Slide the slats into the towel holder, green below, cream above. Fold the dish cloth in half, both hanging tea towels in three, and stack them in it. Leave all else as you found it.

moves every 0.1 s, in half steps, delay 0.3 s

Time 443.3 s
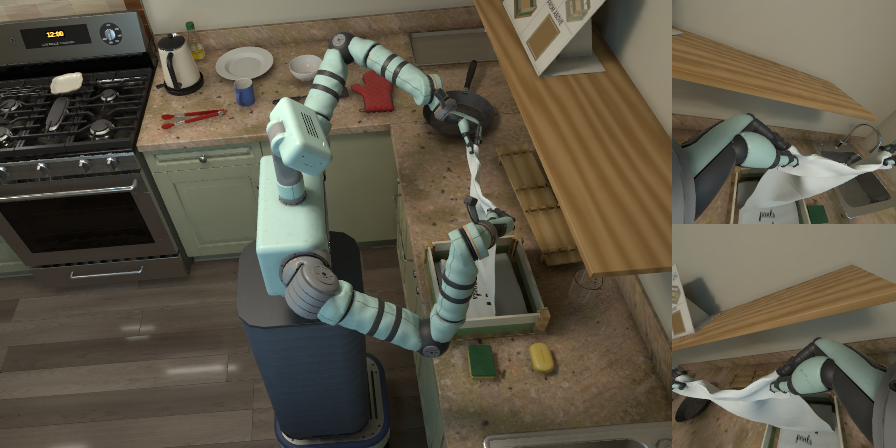C549 R572754471494544589598519497000t513535606i518541605m504539606e533800416 L568754525505544411403481485000t514464606i518456606m504462606e487727608

R468526496498496506500e482522484 L466526495501504506500
R468526496500494507500 L468526496499504504500
R468526496501494506500 L468526496499504504500
R471524496499496504500 L470526497501504506500
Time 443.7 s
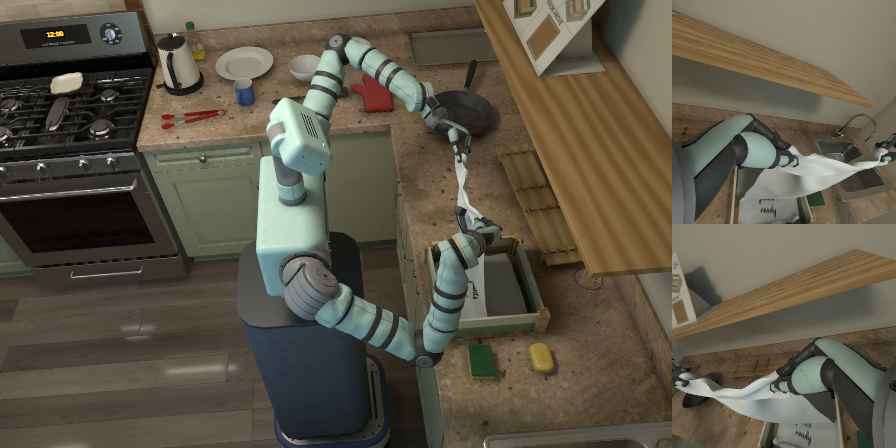C549 R565760470490544589598522500000t513535606i518542605m504539606e529806413 L562760524501544410403478489000t514464606i518456606m504462606e484729610

R472522497499496504500 L472522497501504506500
R477518498499496504500 L476518495499504504500
R480514497499496504500e488514499 L480516497499504504500
R482512497e489514502 L482512497
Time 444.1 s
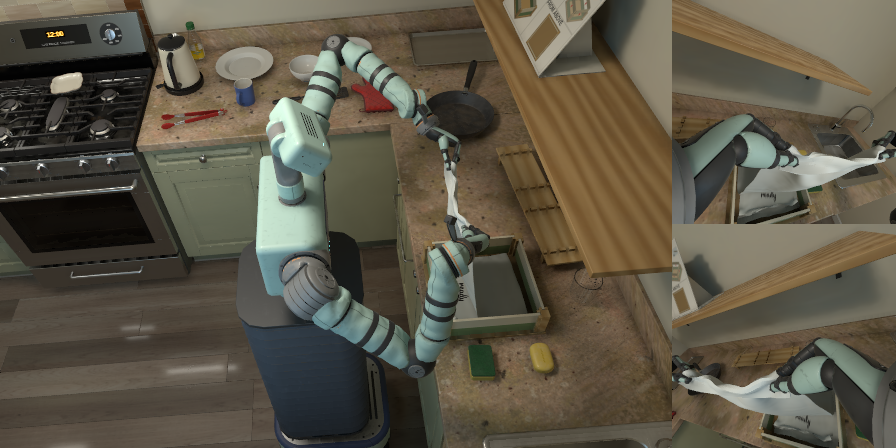C549 R558767470485544589596526503000t513535606i518542605m504539606e525811409 L555767524496544410404474492000t514464606i518456606m504462606e482730612

R487510498499498502500 L485510496502502501500
R488508499499498502500 L487506498
R491504498 L490504497499502502500
R494500498
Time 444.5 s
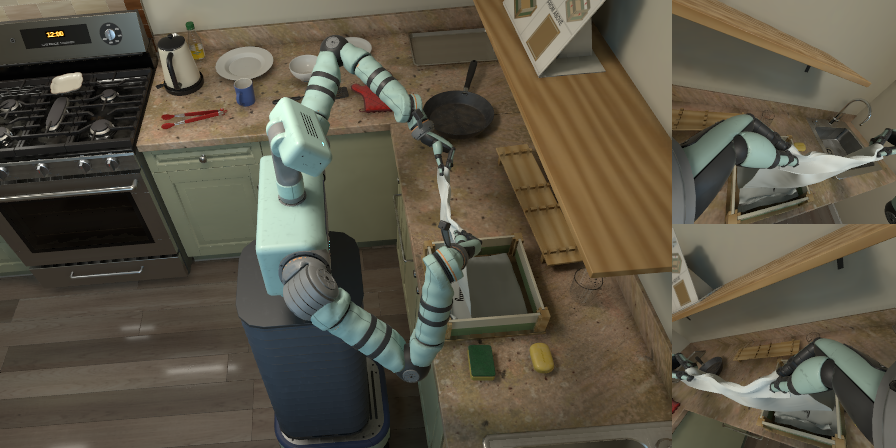C549 R554771470482543588596529505000t513535606i518542605m504539606e522814408 L551771523493543410404472494000t514464606i518456606m504462606e481732613

hold
hold
hold
hold
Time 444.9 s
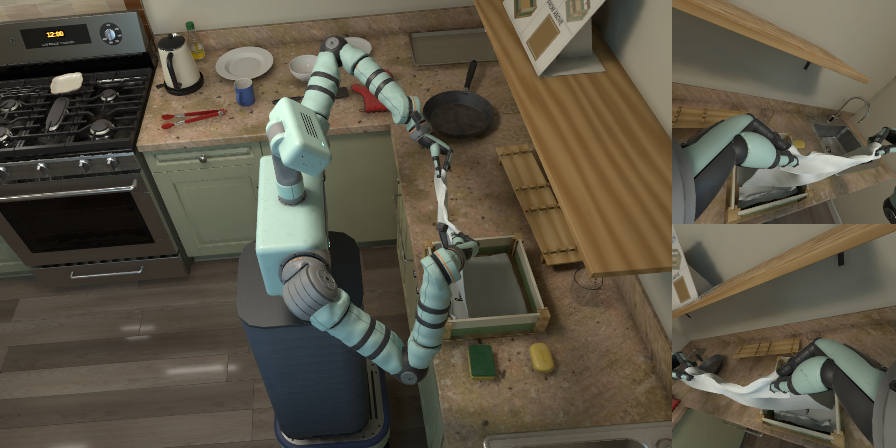C549 R553772469482544588595529505000t513535606i518542605m504539606e521815407 L549772523492543410404471495000t514464606i518456606m504462606e480732613

hold
hold
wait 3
R501500498 L500500500
R504504498 L503504500
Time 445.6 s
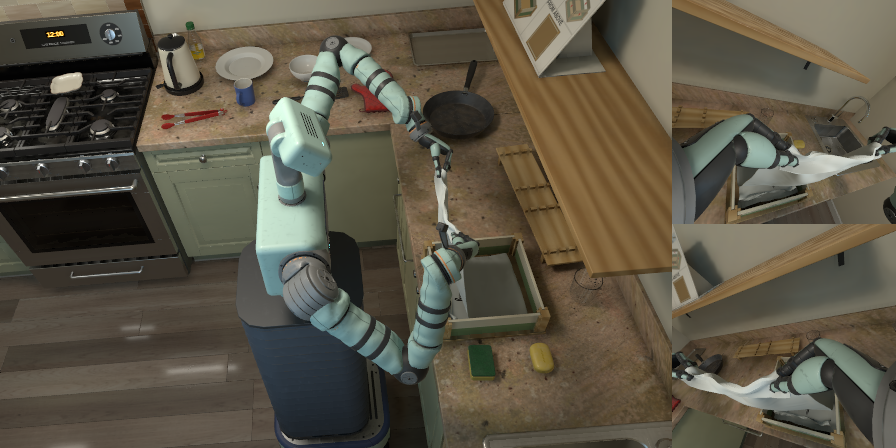C549 R553772469482544588595529505000t513535606i518542605m504539606e521815407 L550772523492543410404471495000t514464606i518456606m504462606e480732613

R506506499 L506506499
R508510499 L508508499
R513512500 L513512500
R516514499 L516516499
R518520499 L520518500
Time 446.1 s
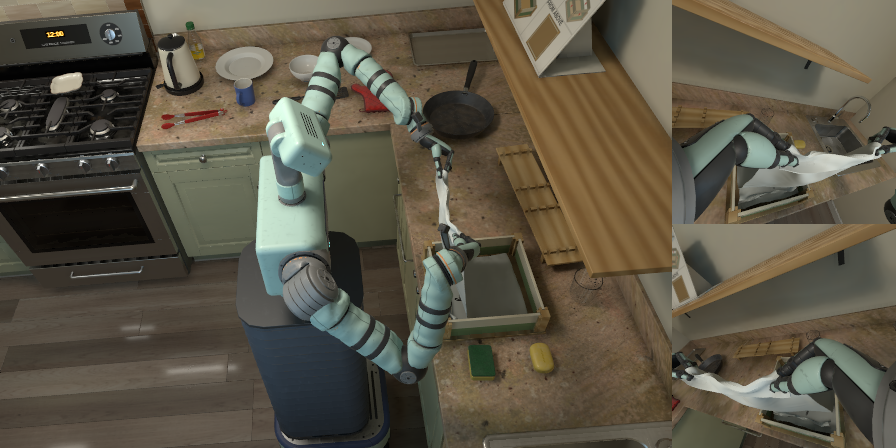C549 R554773469481544588595529506000t513535606i518542605m504539606e520816408 L551773523492543410405471495000t514464606i518456606m504462606e481733613

R520522500e490522533 L523522500
R524526501 L526524499
R527528500500500500500 L527526500
R530528500 L529528502
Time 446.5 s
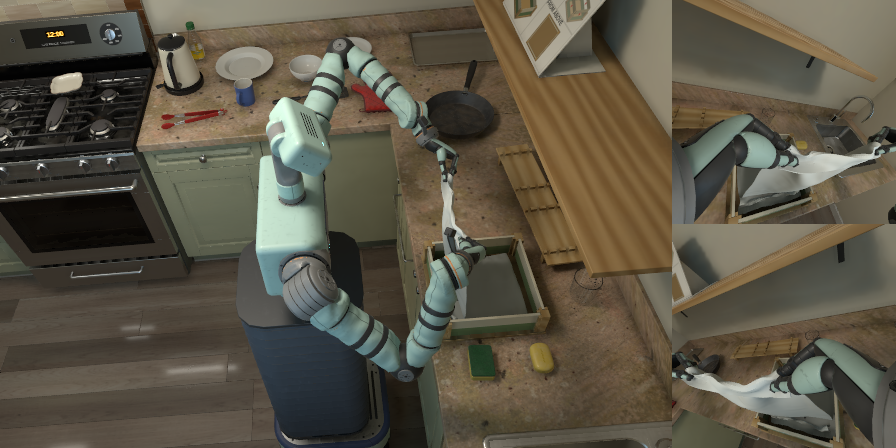C549 R558777469481544588595529506000t513535606i518542605m504539606e518819411 L555777523492543410405471495000t514464606i518456606m504462606e485734612

R530528500 L529528502
R527528500500500500500 L529528502503498500500
R527528500e492510507 L530528500
R528528499e493506492 L528528499
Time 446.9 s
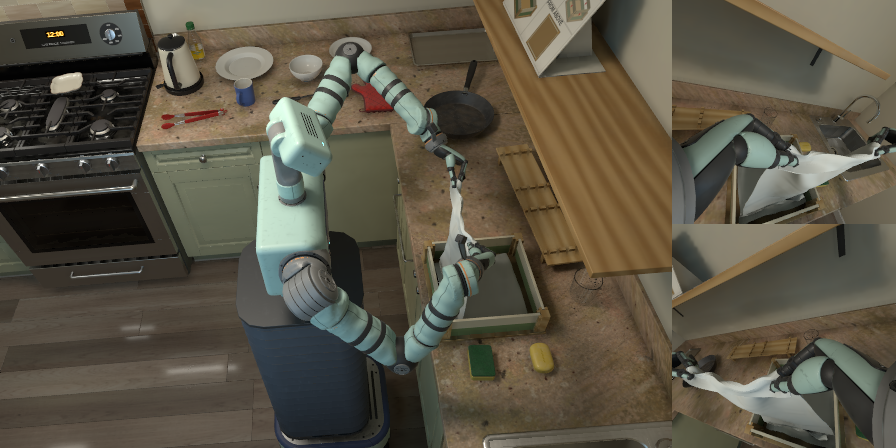C549 R564783470481543588595530506000t513535606i518542605m504539606e516823418 L561783524491543410405471495000t514464606i518456606m504462606e492737611

R530528497e493504492 L527528500
R528528499e495504504 L530528500
R527528500e496504502 L530528500
R529528502498500499500e500500493 L529528502503500500500
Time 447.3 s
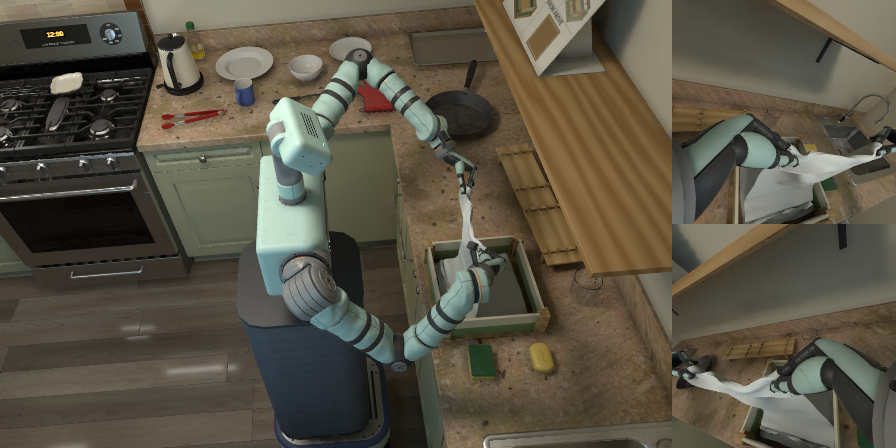C549 R572791470480543588595530506000t513535606i518542605m504539606e515825420 L569791524492544410405471494000t514464606i518456606m504462606e498742609

R530528500496500499500 L527528500504500501500
R528528499493498500500 L528528499507500500500
R527526500491498498500 L530526500510502500500
R529526502488498499500 L528526499513504500500
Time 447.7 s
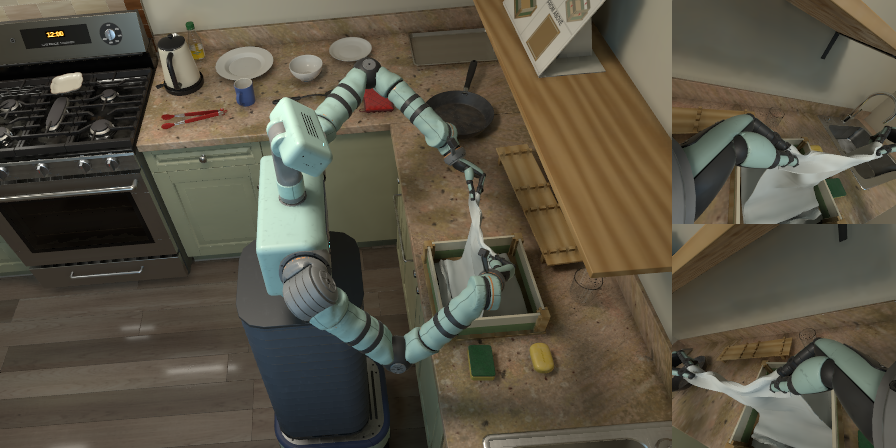C549 R578797470480544588595530507000t513535606i518542605m504539606e514826419 L575797524492544411405471494000t514464606i518456606m504462606e504749608

R529526502486496499500 L528526499513504500500
R529526502484496498500 L531526498514504501500
R529526502484496498500 L531526498516504499500
R529526502484496498500 L528526499516504499500
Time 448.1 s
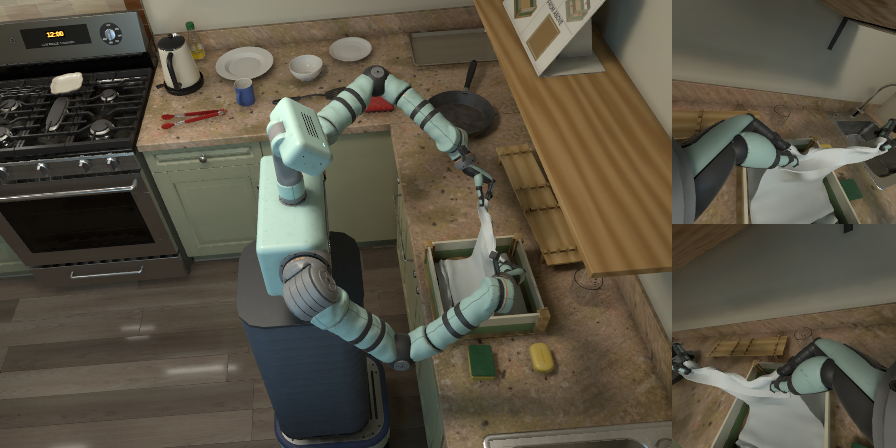C549 R586805471478550584595530507000t513535606i518542605m504539606e516824421 L583805525489551414405470494000t514464606i518456606m504462606e509754604

R529526502484496498500 L528526499517504500500
R529526502484496498500 L528526499517504500500
R529526502484498498500 L528526499517502500500
R529526502484498498500 L530526497516502499500
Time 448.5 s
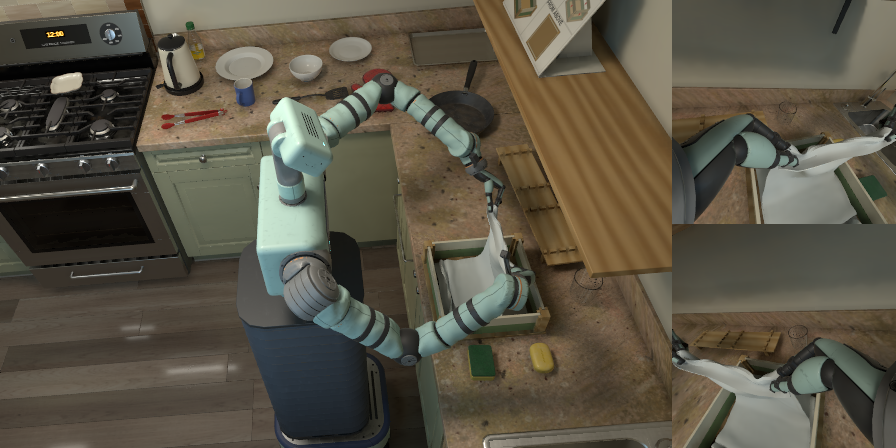C549 R592811471476558578595530507000t513535606i518542605m504539606e520820422 L589811525486559420404471495000t514464606i518456606m504462606e515757599

R529524502484496498500 L530526497516504499500
R526524502486496499500 L526524499514504501500
R523520502488496499500 L523520500513504500500e521510466
R519516502490498497500 L521518498513502500500
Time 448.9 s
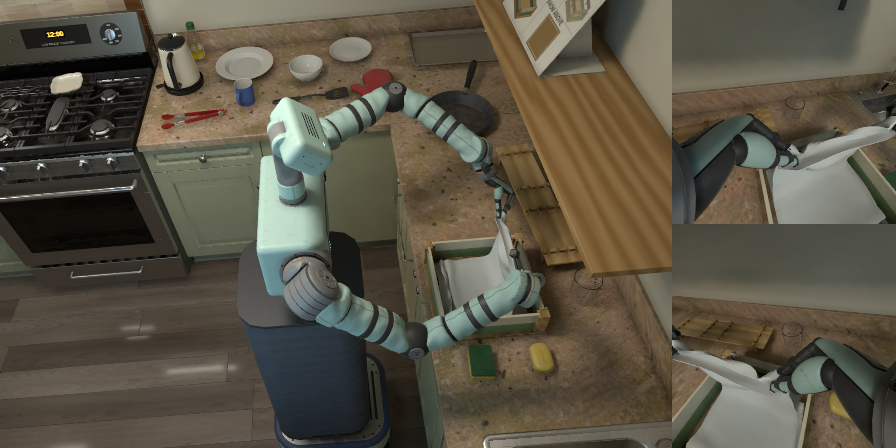C549 R600819472474568568595530506000t513535606i518542605m504539606e525816424 L597819525483569429405471494000t514464606i518456606m504462606e521760592

R514514501490498497500 L517514500510502500500
R512510501491498498500 L513510500508502499500
R510510500493498500500 L510510497507502500500
R507506500494500498500 L506506499506500499500
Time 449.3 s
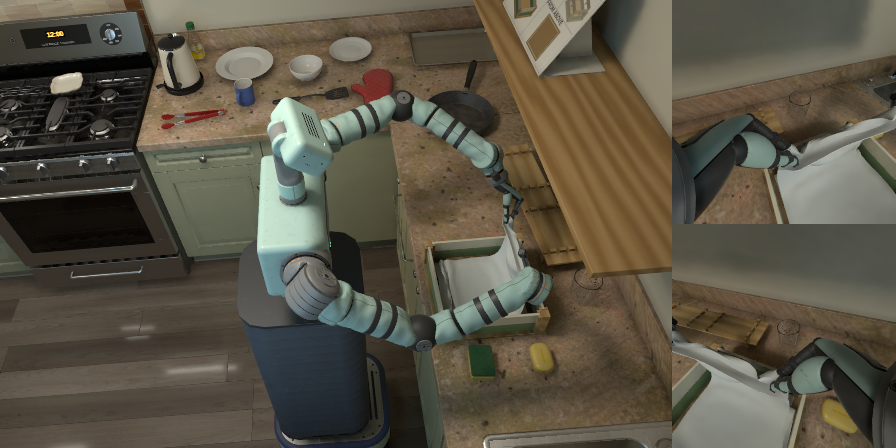C549 R606825472472575560595530506000t513535606i518542605m504539606e528811426 L603825525480575437405470494000t514464606i518456606m504462606e526762584

R503502500496500499500 L503502500504500498500
R500500500 L500500500503500500500
L498498499
hold
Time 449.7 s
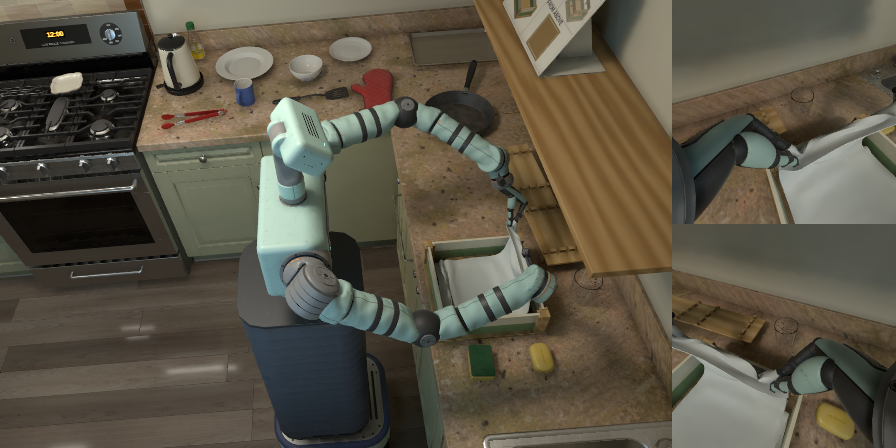C549 R609828472472578556595530506000t513535606i518542605m504539606e530808428 L606828525479579442405471494000t514464606i518456606m504462606e528764581

hold
hold
hold
R496500499498500499500 L496500499
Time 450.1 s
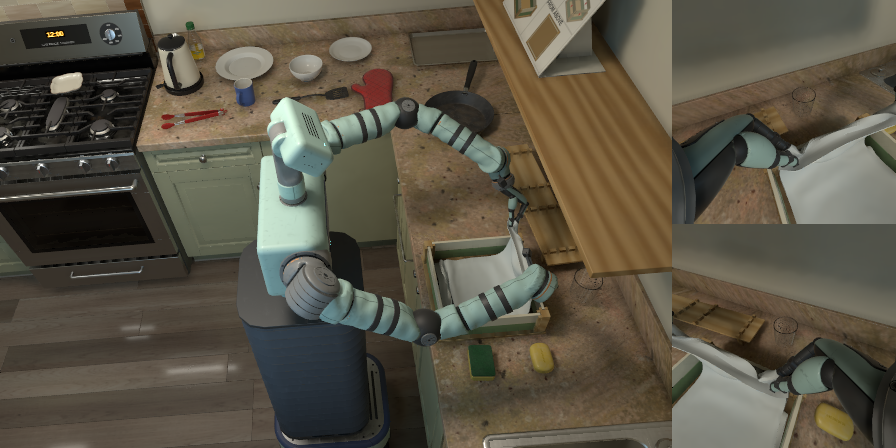C549 R610828472472578555595530506000t513535606i518542605m504539606e530808428 L606828525479579443405471494000t514464606i518456606m504462606e529765580

R494504501496498499500 L494504501502502501500
R492508501 L493508500503502502500
R490510500494498501500 L490512497506502502500
R486512499494498501500 L484514498506502502500
R480514500494498501500e494508488 L480514497505502504500
R474516501493498502500 L474516498506502505500
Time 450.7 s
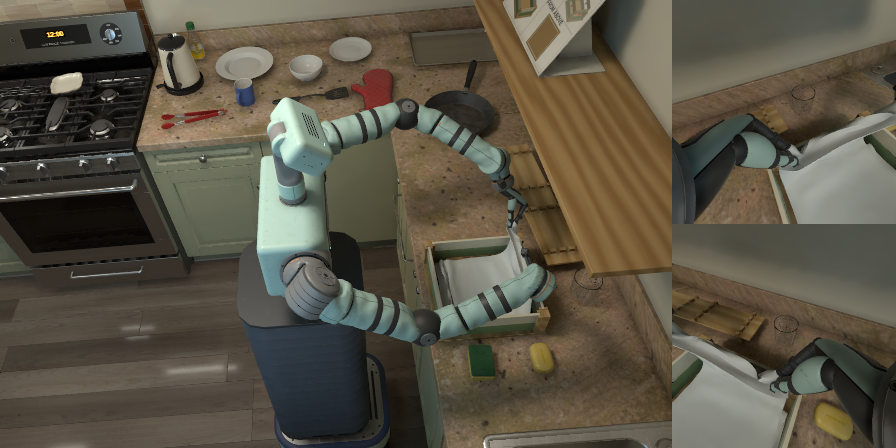C549 R609830473471580553595530506000t513535606i518542605m504539606e530808428 L606830525478580443405470494000t514464606i518456606m504462606e529765579

R471518498494498505500 L472516497506504505500
R470518497494498505500 L470518497506504505500
R470520500494498505500 L468518496506502505500
R470520500492498504500 L471518496508502503500
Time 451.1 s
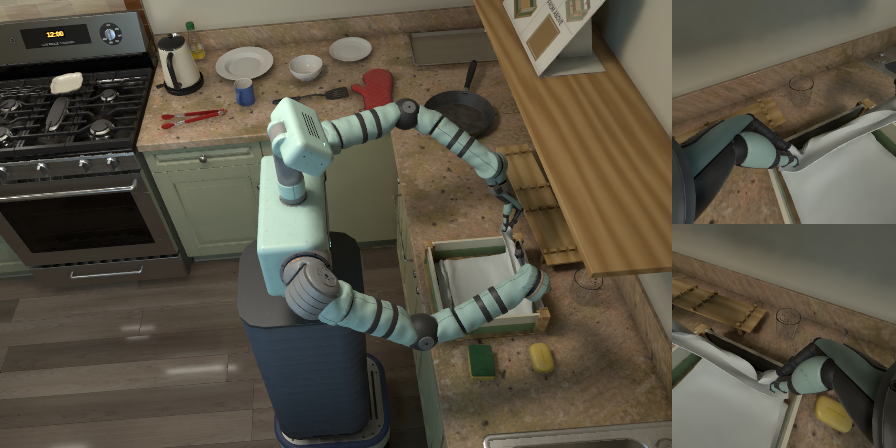C549 R606833473470582550595531506000t513535606i518542605m504539606e528811426 L603834525476581447405468494000t514464606i518456606m504462606e529765579

R470518497493498502500 L471518496506502505500
R471518498495496504500 L470518497506502505500
R470518500494496505500 L470518497506504505500
R470518500494498505500 L471518496506504505500e503496492
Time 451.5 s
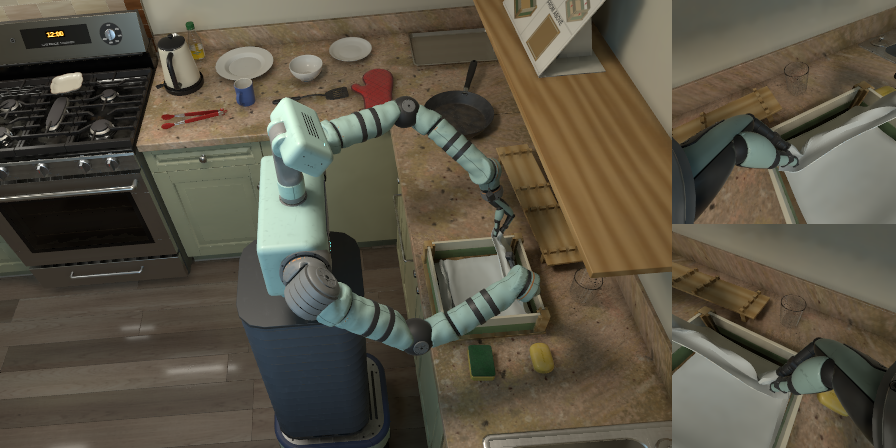C549 R599839473466583544594535505000t513535606i518542605m504539606e525815426 L596839524472583452406465495000t514464606i518456606m504462606e529764580

R470518500494498505500 L471518496506502505500e507494488
R470516500492496504500 L469516494508504506500
R468518499491496506500 L469516494508504506500
R470518500492496507500 L469518494508504506500
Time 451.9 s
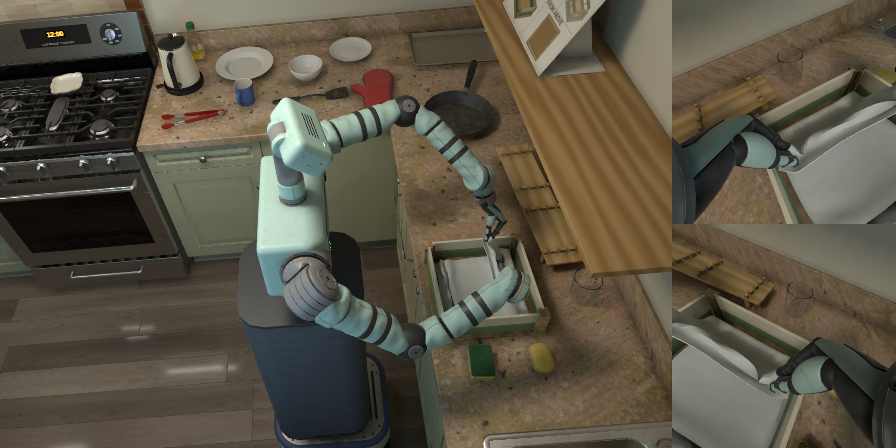C549 R593843472464584540593537506000t513535606i518542605m504539606e522819425 L590843523468584456408462495000t514464606i518456606m504462606e529762580

R469518502494496505500 L471518496508504506500
R469518502492496504500 L471516496508504506500
R470516500491496506500 L469516494508504506500
R470518500491496506500 L469518494506504505500
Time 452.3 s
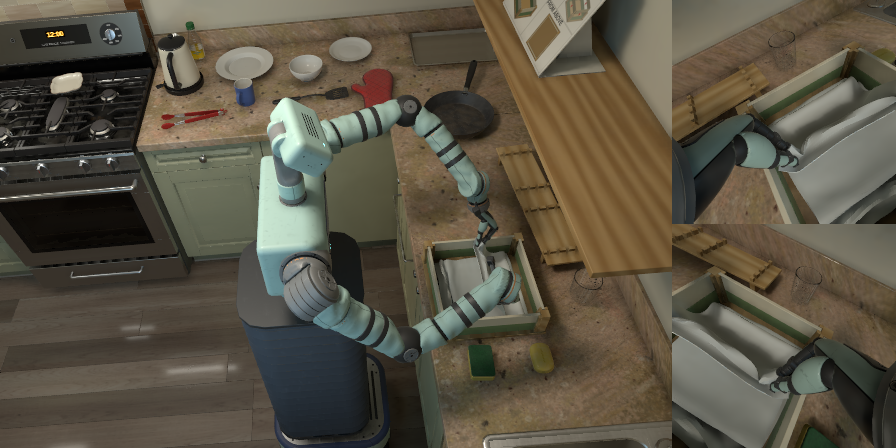C549 R587848472460585534591541505000t513535606i518542605m504539606e519822425 L584848523464585461409459495000t514464606i518456606m504462606e530761578

R470516500492496504500 L471518496506504505500
R473514500495496504500 L472516497506502505500
R476514499496496502500 L475512496505502504500
R480510500496498502500 L480510497503502502500
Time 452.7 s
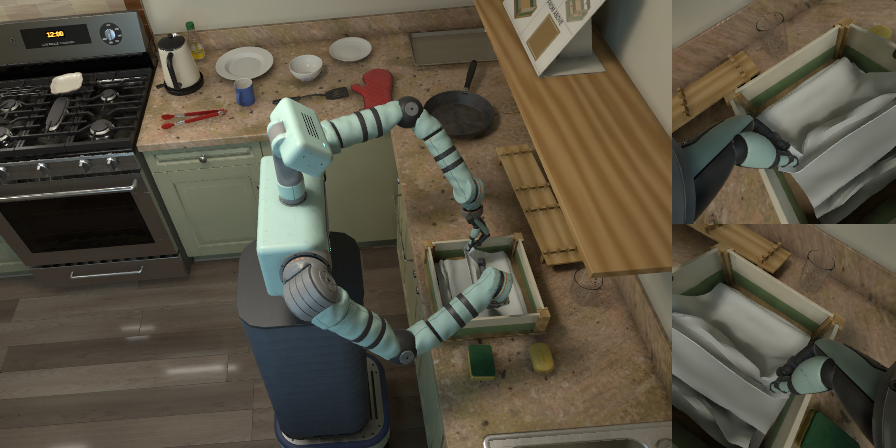C549 R580853472455585527589545505000t513535606i518542605m504539606e516825424 L577853522458585468411455495000t514464606i518456606m504462606e530761576

R483508500496498502500 L482508497504502501500
R487506500 L487506498
R491502498e502496491 L490502500502502501500
R496500499499500502500e504494491 L493500500
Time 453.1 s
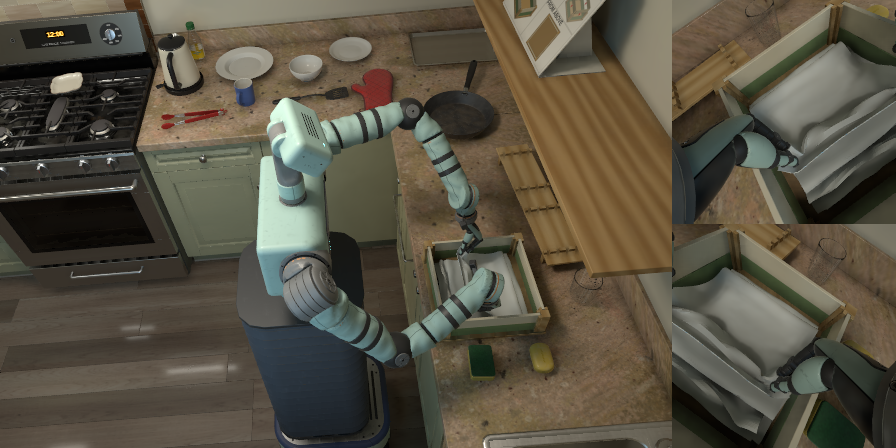C549 R575857472453585523588547506000t513535606i518542605m504539606e513828424 L572857521455585472412452495000t514464606i518456606m504462606e531761574

R497498500
hold
hold
hold
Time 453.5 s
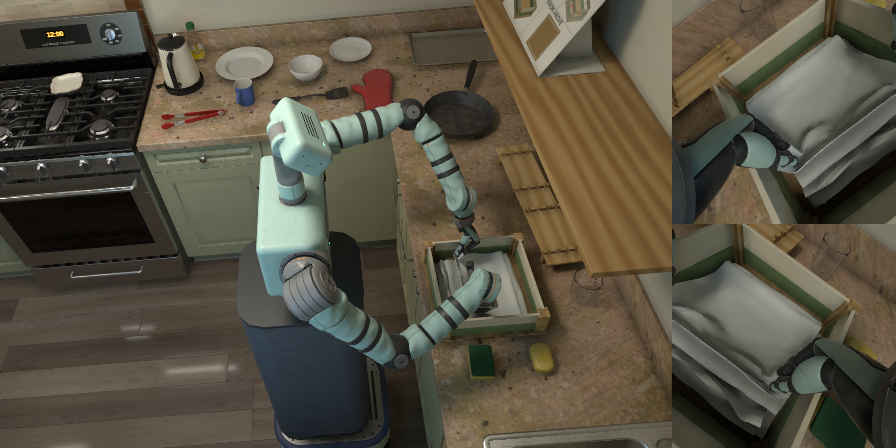C549 R573858472452585521588548506000t513535606i518542605m504539606e512828423 L570858521455585474412452496000t514464606i518456606m504462606e531761573

hold
hold
L499496502
hold
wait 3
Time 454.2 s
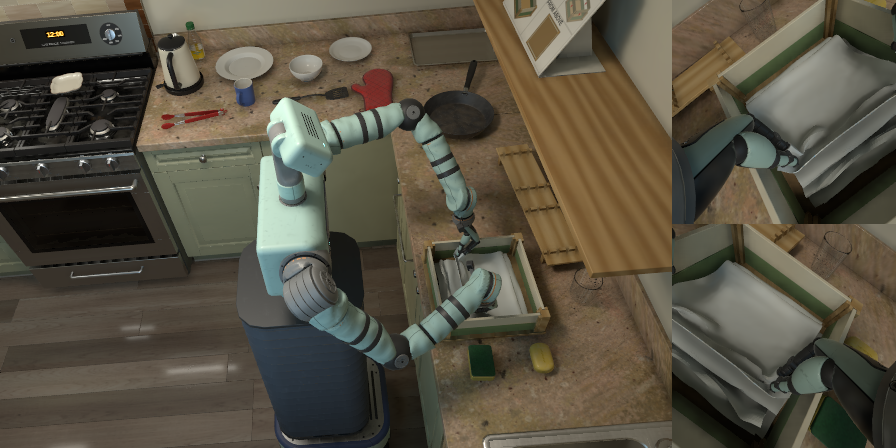C549 R573858472452585521587548505000t513535606i518542605m504539606e512828423 L570858521454585474412452496000t514464606i518456606m504462606e531761574

R497498500500500497500 L496500499501498498500
R496500499 L496502499501498496500
R496502499501500496500 L496502499
R496504499499500494500 L494502498501502496500
R496504499499500494500 L494504498502502494500
R496504499499500494500 L496504499500500493500e504494488
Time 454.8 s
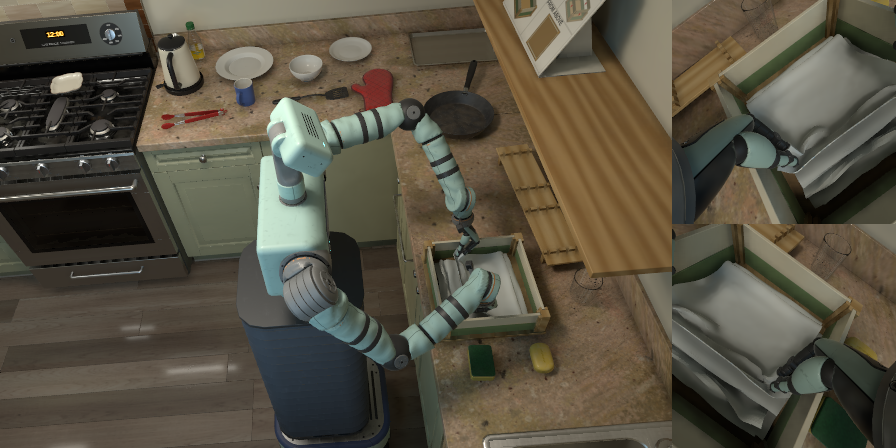C549 R573859472453586521588547505000t513535606i518542605m504539606e512828423 L570859521456586474412453494000t514464606i518456606m504462606e531761573

R496504499499500494500 L496504499
R496504499500500493500 L496504499501500496500
R494504498 L496504499502500494500e501506498
R493504500501498496500 L494504498502500494500e500506503
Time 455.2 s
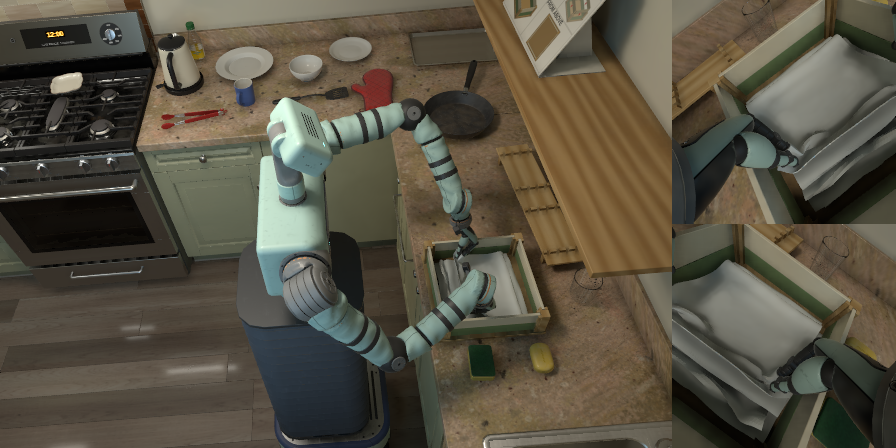C549 R572860472457588521590543505000t513535606i518542605m504539606e510829422 L570860521459588474410457495000t514464606i518456606m504462606e532759572

R496504499500498493500 L494504501500500493500e501510506
R497502500500500493500 L494502501500498493500e501510506
R494504501499500494500 L496504499502498494500
R496504499499500494500 L496504499502500494500
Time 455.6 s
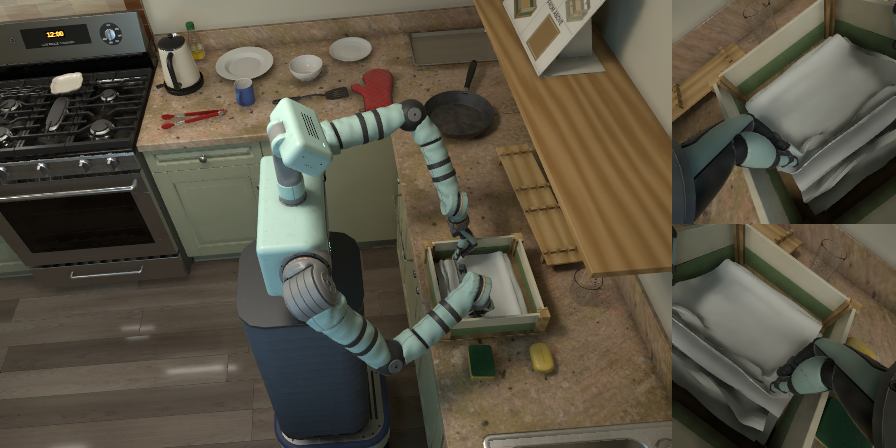C549 R572862472460589521591540505000t513535606i518542605m504539606e508831421 L569862521462589475409460495000t514464606i518456606m504462606e532760571

R498502499499500494500 L496504499499500494500
R497502500499500494500 L496504499499500494500
R494504501501500496500 L496502499502500494500
R496504499502500494500 L496502499502500494500
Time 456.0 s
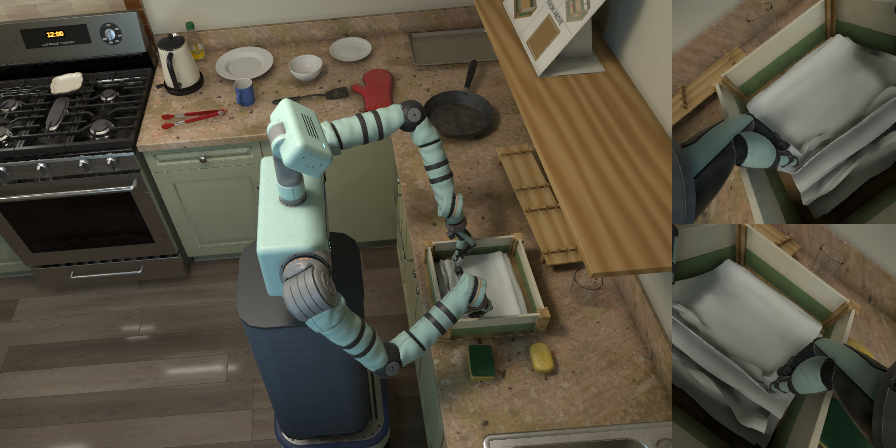C549 R572863472464591520593535506000t513535606i518542605m504539606e506832420 L569863521467591475407464494000t514464606i518456606m504462606e532761572

R496502499500500493500 L496502499500500493500
R497502500499500494500 L496504499
R497502500499500494500 L497504500501500496500
R496504499499500494500 L497502500500502493500
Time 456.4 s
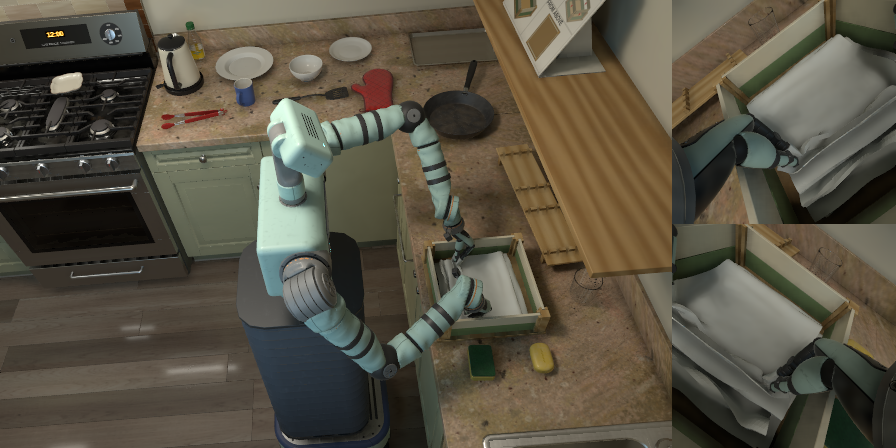C549 R571865472468593521595531506000t513535606i518542605m504539606e504833419 L569865521471593476405469493000t514464606i518456606m504462606e531763573

R496504499499500494500 L497502500500500493500
R498502499501500496500 L497502500501500496500
R498500499501500496500 L496500499500500497500
hold
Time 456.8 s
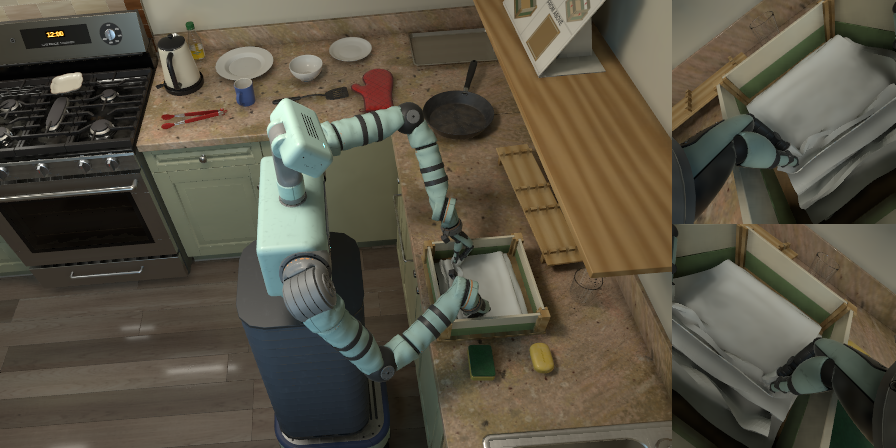C549 R571866472472594520596527506000t513535606i518542605m504539606e502834418 L568866521475594476404473494000t514464606i518456606m504462606e531766575

L497498500501500498500
hold
hold
hold
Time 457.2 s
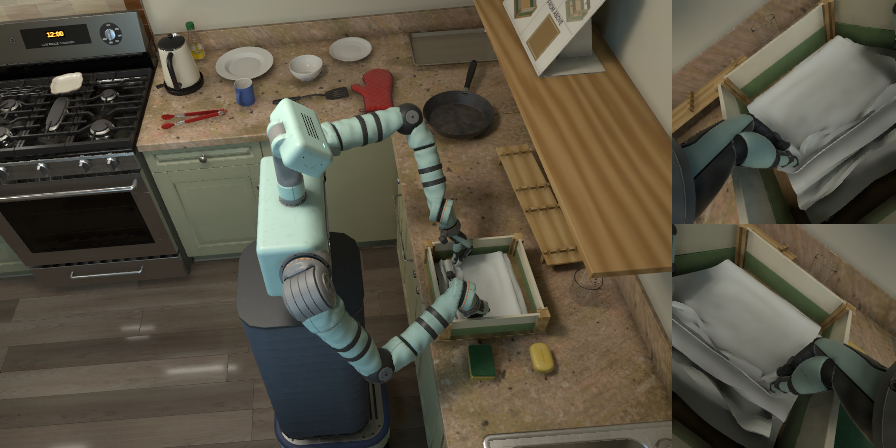C549 R571867472475595520597524506000t513535606i518542605m504539606e501835417 L568867521477594476403475494000t514464606i518456606m504462606e530767576

hold
Rt503525489i498485493m500493495 Lt502475489i498517492m500506495
R496498499t501510495i499497498m499503498 L496498499t500490495i499505497m499496498
R494498501501500498500t500492499i500513501m499513499 Lt499509499i500491500m499485500
R494496501500500497500t500485499i500517501m500517500 L496498499500500497500t499516499i500486499m499482500
R494496498500500497500t501483499i500517499m501517500 L494498501501500496500t499518499i500486499m500482500
R493498500501500496500t500489500i500508499m500509500 L493498500501500496500t499511500i500492500m500491500
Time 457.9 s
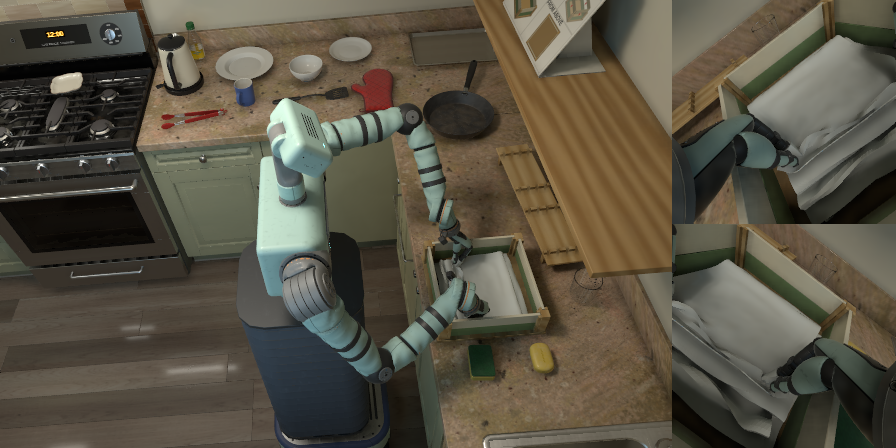C549 R571867472475595520597524506000t513535606i518542605m504540606e501835417 L568867521478595477403476494000t514464606i518455606m504461606e530767576

R493498500t500496500i500502499m500503500 L494496498t500504500m500497500
R496496499500500497500 L494496498500500497500
R496496499500500497500 L494498501501500496500m500501500
R494498501501500496500 L494498501
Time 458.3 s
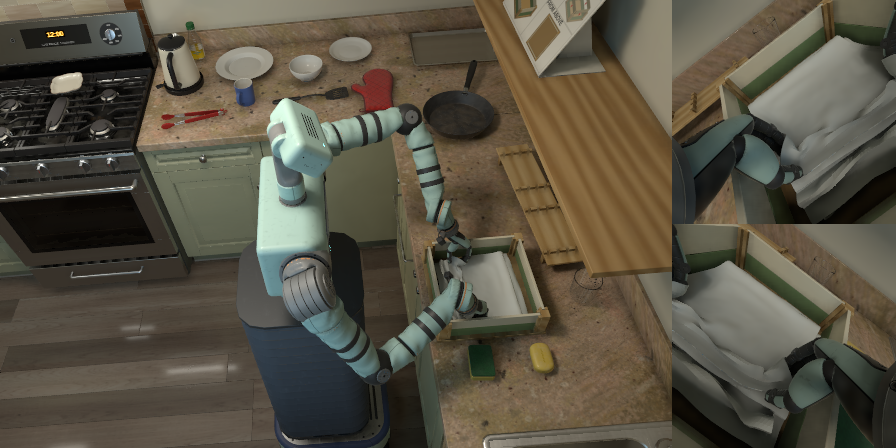C549 R570867472477595520597522506024t513521604i518558605m504558605e500836417 L568867521480595477403478494024t513478604i518442605m503442605e530768578

R494498501 L494498501500502497500
R493498500500500497500 L493498500
R493498500 L494498498501500496500
R493498500501500498500 L494498498
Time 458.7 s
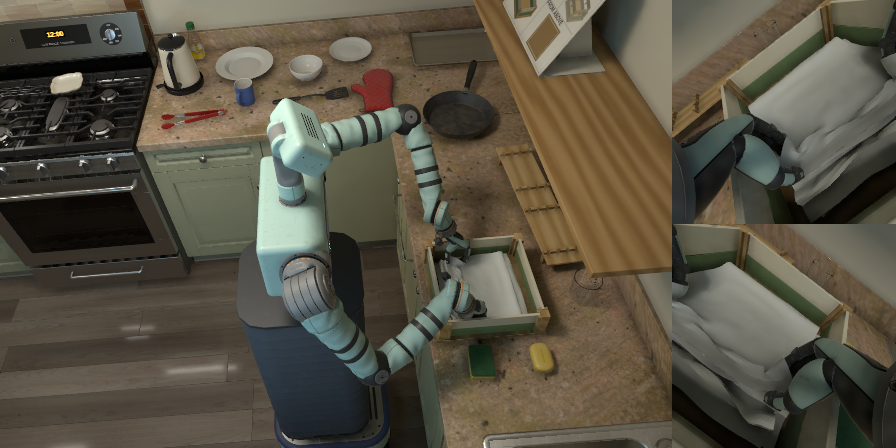C549 R570867472480596521598519506027t513519604i518559605m503559605e499836416 L567867521482596477402480494027t513480604i518441606m503441605e529769579

R496496499501500496500 L494498501500500497500
R496496499 L494496501500500497500
R493498500500500497500 L494496498500500497500
L496498499500500497500
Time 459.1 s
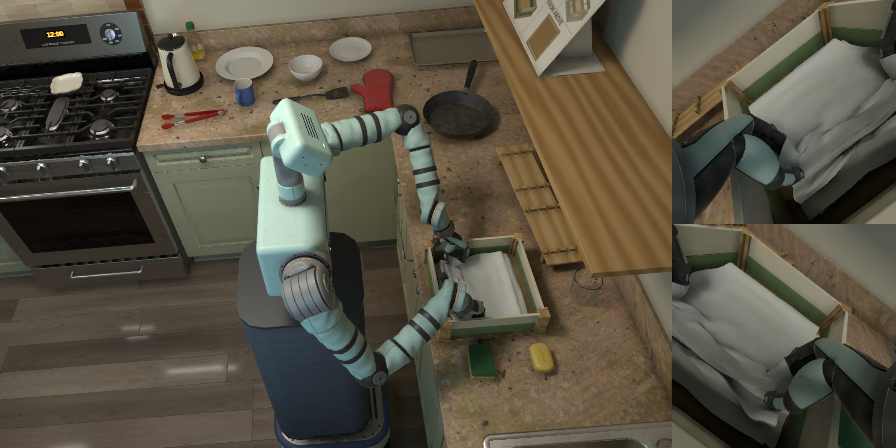C549 R569867472481596521598518506027t513520604i518559605m503559605e497837415 L566867521484596477402482494027t513480604i518441606m503441605e529771580

R496498499501500498500
L497498500
hold
hold
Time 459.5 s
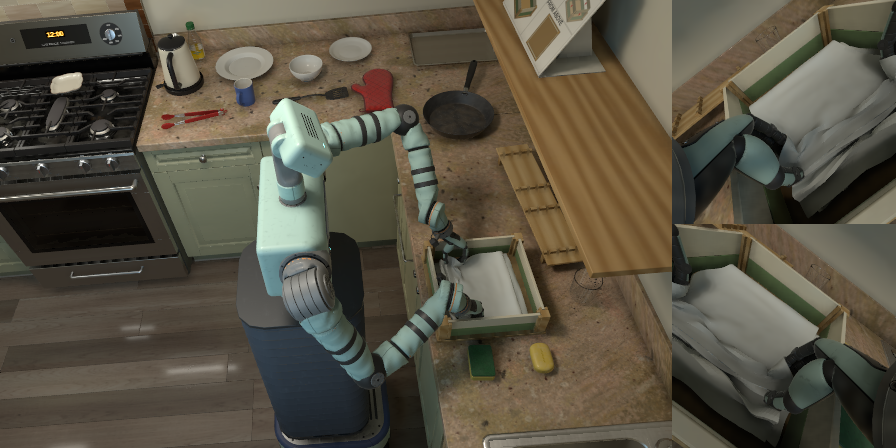C549 R568867472484596521599515506027t513520604i518559605m503559605e496837415 L565867521486596477401484494027t513480604i518441606m503441605e528771581

R500496500
hold
R498494499 L497494500
R497488500 L496488499
R496482499499500502500 L497482498
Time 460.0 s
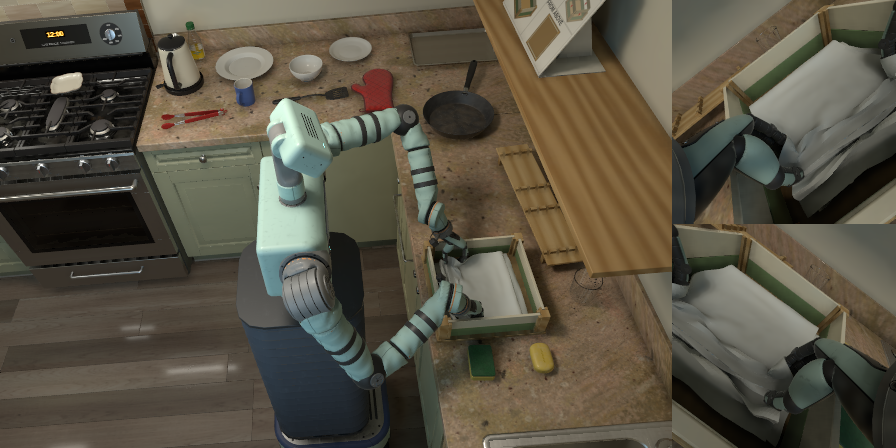C549 R568867472484596521599515506027t513520604i518559605m503559605e496837415 L565867521486596477401484494027t513480604i518441606m503441605e528772581

R496476499 L496474499500500503500
R496470499500500503500 L496468499
R496462499501500506500 L496462499500500503500e501460498
R497456498 L494456501499500504500e501454498
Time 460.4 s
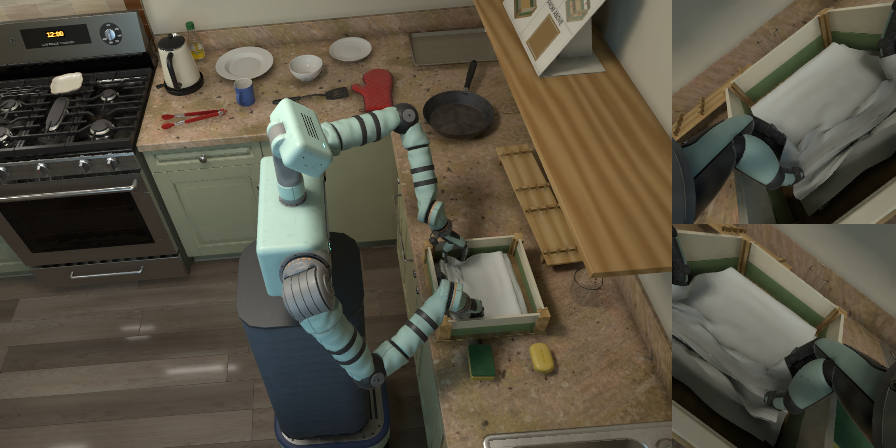C549 R568865472484596521599515506027t513520604i518559605m503559605e496837415 L565865521486596477401485494027t513480604i518441606m503441605e528770581

R497450498499500504500 L496450502498500506500
R497446498501500506500 L496444502
R498444496501500506500 L496444502499500504500
R498448496502500504500 L496448502498500506500
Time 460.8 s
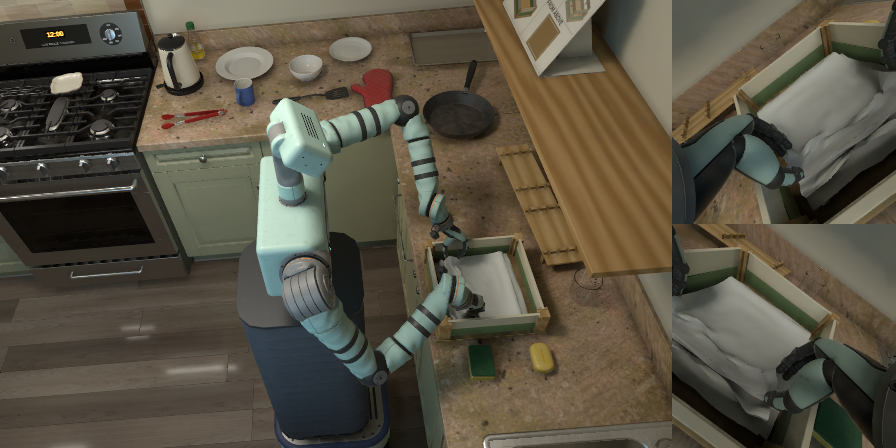C549 R567857472481596521598518506027t513520604i518559605m503559605e498836416 L564858521484596477402482494027t513480604i518441606m503441605e528762582

R497454498502500504500 L496454502496500505500
R497460498502500504500 L496460502498500503500
R497466498500500503500 L496466502e494466495
R497472498500500503500 L497472500500500503500e495474496
